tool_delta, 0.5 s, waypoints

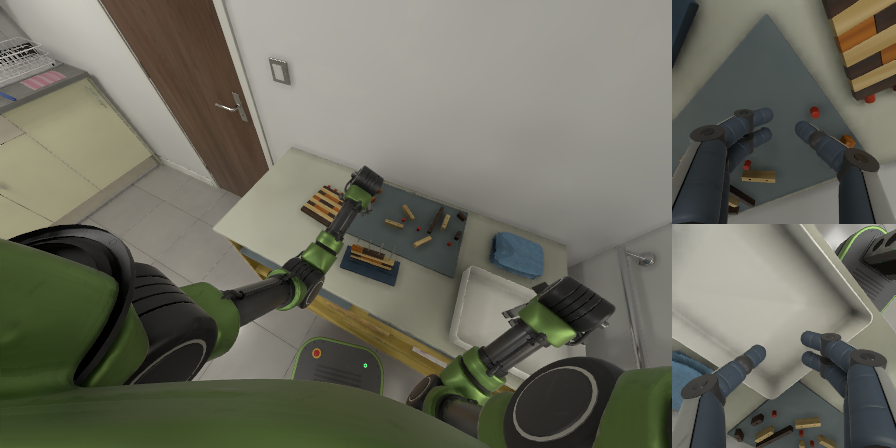R 498 644 127, 0 100 0, -93 0 -36, 35, tips 0 -27 146, 12 25 147, -12 25 147. L 106 714 542, 15 99 3, -31 2 95, 22, tips 0 20 146, 12 -19 147, -12 -19 147. Base. Camera 801, 0 84 54, 100 0 0

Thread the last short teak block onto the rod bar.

R500500500500500500500t500500500i500501500m500500500 L429572544492498466499t500500500i500499500m500500500 B500500500
